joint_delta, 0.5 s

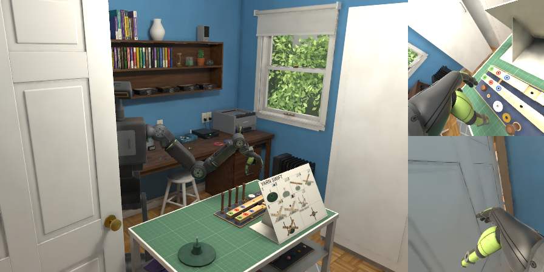R joints 67 78 -9 139 -112 87 -74, 391 -281 536, 70 51 -50, 69 -66 29, 96, tips 15 -12 123, 21 106 124, 4 106 125, -13 107 122, -28 104 102. L joints 19 40 61 91 -19 -102 23, 203 748 187, 0 0 -100, 19 -98 0, 79, tips 15 1 124, 24 -91 126, 6 -95 125, -10 -40 66, -21 -39 60. Torso joints 461. Base. Camera 1803 33 886, -93 24 -27, 25 97 1

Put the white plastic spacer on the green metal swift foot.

L461426534478500596524474t500482500i500513500m500515500r500500500l500500500 B500500500
